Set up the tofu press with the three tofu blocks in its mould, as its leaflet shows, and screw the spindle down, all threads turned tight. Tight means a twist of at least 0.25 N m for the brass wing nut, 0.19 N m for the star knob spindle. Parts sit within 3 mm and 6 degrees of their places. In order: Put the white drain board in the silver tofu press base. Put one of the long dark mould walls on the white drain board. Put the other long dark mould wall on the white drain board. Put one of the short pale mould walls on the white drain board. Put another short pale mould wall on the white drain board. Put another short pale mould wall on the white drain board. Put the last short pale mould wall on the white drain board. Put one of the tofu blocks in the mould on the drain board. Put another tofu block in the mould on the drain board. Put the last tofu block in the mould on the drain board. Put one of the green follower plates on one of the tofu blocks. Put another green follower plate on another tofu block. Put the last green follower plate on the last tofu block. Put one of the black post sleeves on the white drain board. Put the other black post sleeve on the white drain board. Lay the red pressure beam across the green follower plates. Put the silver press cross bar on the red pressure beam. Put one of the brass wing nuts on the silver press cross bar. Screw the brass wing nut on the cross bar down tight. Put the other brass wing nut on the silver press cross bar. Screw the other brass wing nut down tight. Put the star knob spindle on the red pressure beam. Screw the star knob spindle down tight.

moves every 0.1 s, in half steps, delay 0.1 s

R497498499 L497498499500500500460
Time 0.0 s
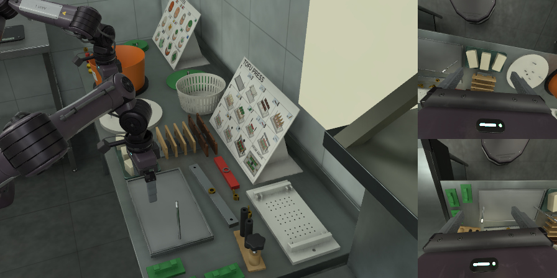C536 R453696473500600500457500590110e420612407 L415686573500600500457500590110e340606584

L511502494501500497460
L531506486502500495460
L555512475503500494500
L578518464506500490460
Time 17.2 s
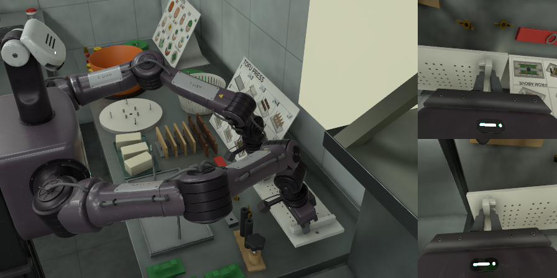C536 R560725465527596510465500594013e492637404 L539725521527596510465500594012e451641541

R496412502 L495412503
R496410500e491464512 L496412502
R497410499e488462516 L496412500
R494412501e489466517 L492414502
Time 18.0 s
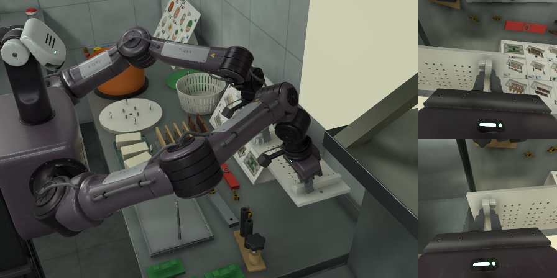C536 R556691468527596510465500594013e486623406 L536691524527596510465500594012e443622542

R432494546e491480512 L430496547e460486577
R429506545e495490512 L430508547e458496573
R435524540e504504512 L436524542e463506566
R444538535e509512513 L444536535e470514557
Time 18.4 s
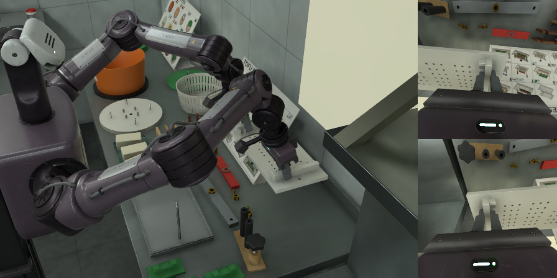C536 R542691478528596510465501594013e485620407 L521692534528596510465500594012e433620560

R457540526e511514512 L455538527e478516544
R468534517e508514511 L468532520e486516528
R482518510502500499500 L481518510e493510513
R492504502
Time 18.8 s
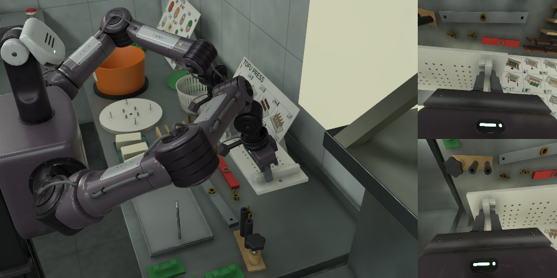C536 R534699484527596510465500594013e486622409 L513700540527596510465500594012e429623567

hold
hold
B499500500
B493503500
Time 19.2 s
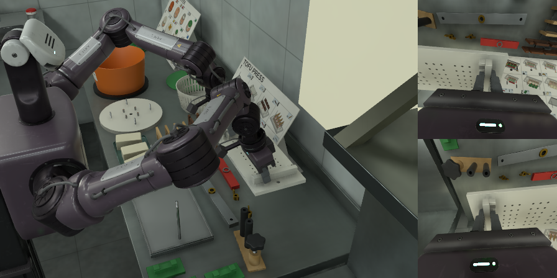C536 R534700484527596510465500594013e486622409 L513700539527596510465500594012e428623567

B481508500
B468513500
B458517500
B450521500
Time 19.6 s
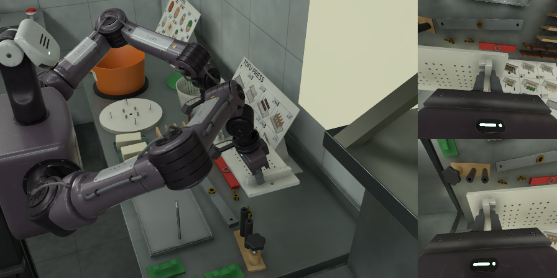C536 R524700484527596510465500594013e472622409 L503700540527596510465500594012e414623568

B446523500
B446522500
B451520500
B458517500
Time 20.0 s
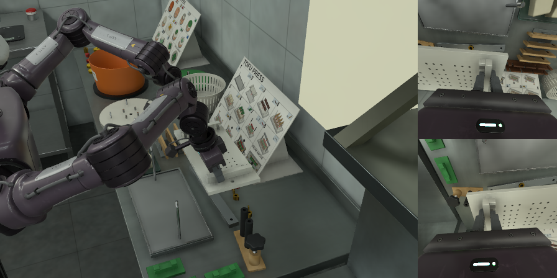C536 R496699485527596510465500594013e447622410 L475699541528596510465500594012e389623568

B468513500
B480509500
B492504500
hold
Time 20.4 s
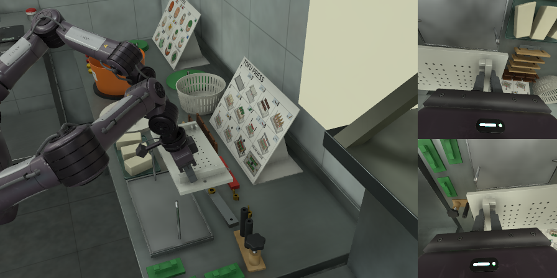C536 R483699485527596510465500594013e436622411 L462700541528596510465500594012e379623568

hold
hold
hold
hold
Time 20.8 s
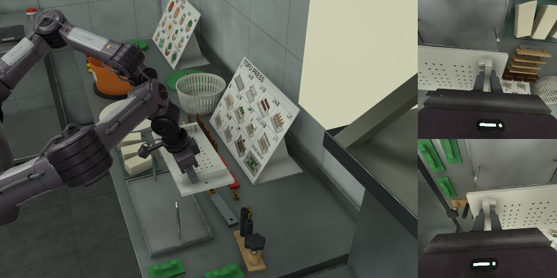C536 R485700485527596510465500594013e436622410 L464700541527596510465500594012e379623569

R493494499
hold
hold
hold
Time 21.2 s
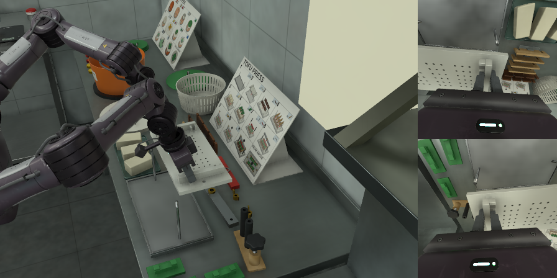C536 R484700485527596510465500594013e436622410 L463700541527596510465500594012e379623569

R496496497500500500500
R495494498
hold
hold
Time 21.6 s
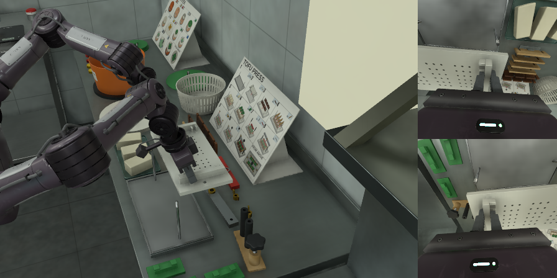C536 R484700485527596510465500594013e436622410 L463700541527596510465500594012e379623569

hold
hold
hold
hold
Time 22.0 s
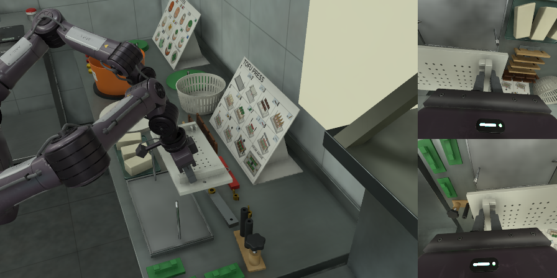C536 R484700485527596510465500594013e436622410 L463700541527596510465500594012e379623569

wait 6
R485498494 L485498494
R474500489 L475500491
R463502486 L465502485
R456504483 L456504483
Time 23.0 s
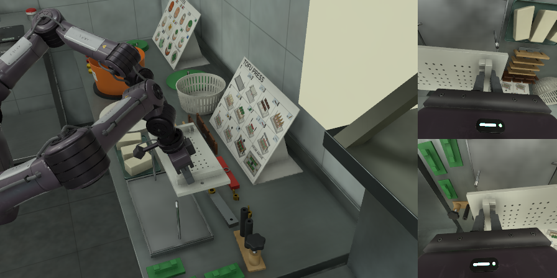C536 R480700484527596510465500594013e436622407 L460701540527596510465500594012e377623571

R453504480 L454504482
R453504480 L454506482
R456506481e495500482 L456506483
R459508483e496498484 L460508485500502500500e490498507
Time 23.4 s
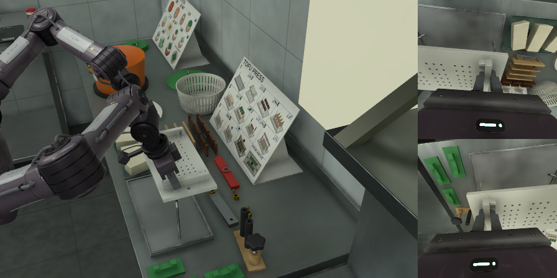C536 R471702480527596510465500594013e435622401 L450702536527596510465500594012e373624574

R466508487 L468508488
R477508492500500500500 L477510492
R488508495 L488508495
R496506497 L495506498
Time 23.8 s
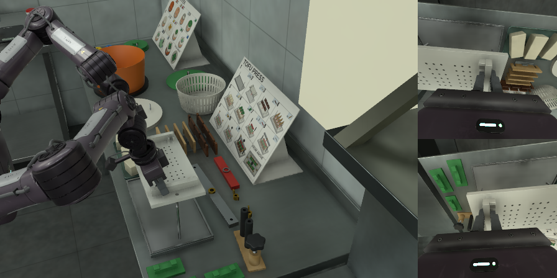C536 R465705477527596509466500594013e434623399 L444705533527596510466500594012e372624575

R497502499 L497502499
R497498499
hold
hold
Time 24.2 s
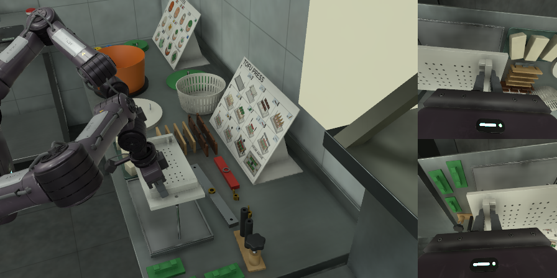C536 R465706477527596509466500594013e435623399 L444706533527596510465500594012e372624575

hold
hold
hold
L496496497
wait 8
L499498498
R498498501
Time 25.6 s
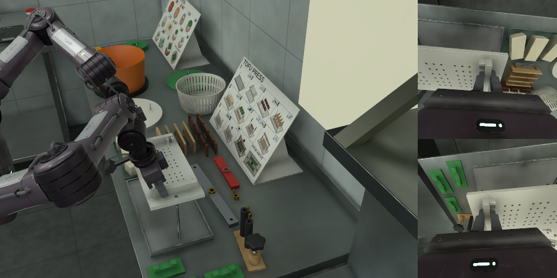C536 R465706477527596510465500594013e435623399 L444706533527596510465500594012e372624575

R498502501 L497500499
R496504500 L497502499
R496506500 L499506498
R497506499 L497506499
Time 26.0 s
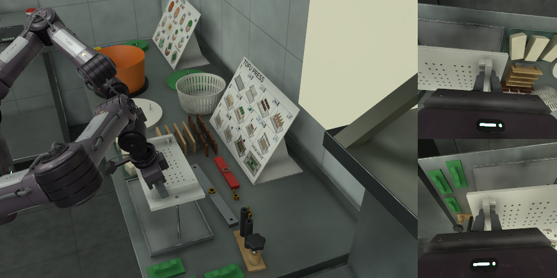C536 R465707477527596510466500594013e435624399 L444707533527596510466500594012e373625576

R498506501 L497506499
R497506499 L497506499
R497506499 L497506499
R497506499 L497506499
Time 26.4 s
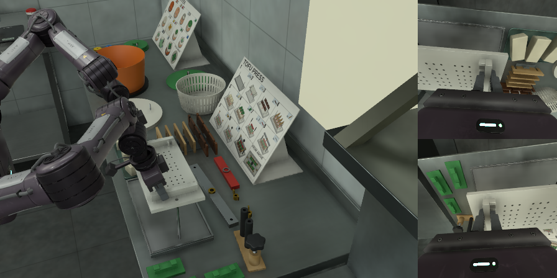C536 R465709477527596510466500594013e436625400 L444709533527596510466500594012e373626576

R498506501 L497506499
R496506502 L497506499
R496506500 L497506499
R497506499 L497506499
